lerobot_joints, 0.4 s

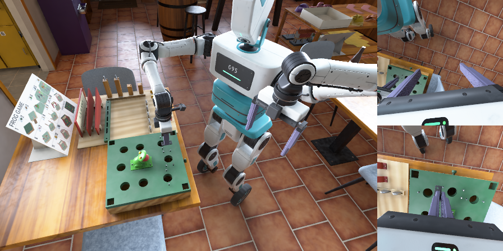R joints 93 23 -101 93 -87 80 -84, 462 -75 151, -1 0 -100, 45 89 -1, 5. L joints -6 125 36 116 -47 96 -139, 319 304 418, 0 0 -100, 0 100 0, 128. Torso joints 385. Base. Camera 807 465 939, -46 -51 -73, -76 65 2
{"right_j1.pos": 93.3, "right_j2.pos": 23.1, "right_j3.pos": -101.5, "right_j4.pos": 93.1, "right_j5.pos": -86.7, "right_j6.pos": 79.9, "right_j7.pos": -83.6, "right_grip.pos": 4, "left_j1.pos": -6.3, "left_j2.pos": 124.8, "left_j3.pos": 35.9, "left_j4.pos": 115.8, "left_j5.pos": -47.0, "left_j6.pos": 95.9, "left_j7.pos": -138.5, "left_grip.pos": 100, "t1.pos": 384.7, "forward.pos": 0.0, "left.pos": 0.0, "turn_left.pos": 0.0}

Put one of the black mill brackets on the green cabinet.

{"right_j1.pos": 91.0, "right_j2.pos": 18.7, "right_j3.pos": -102.2, "right_j4.pos": 87.5, "right_j5.pos": -88.3, "right_j6.pos": 78.4, "right_j7.pos": -84.0, "right_grip.pos": 0, "left_j1.pos": -6.3, "left_j2.pos": 124.7, "left_j3.pos": 35.9, "left_j4.pos": 115.9, "left_j5.pos": -47.0, "left_j6.pos": 95.9, "left_j7.pos": -138.6, "left_grip.pos": 100, "t1.pos": 384.8, "forward.pos": 0.0, "left.pos": 0.0, "turn_left.pos": 0.0}
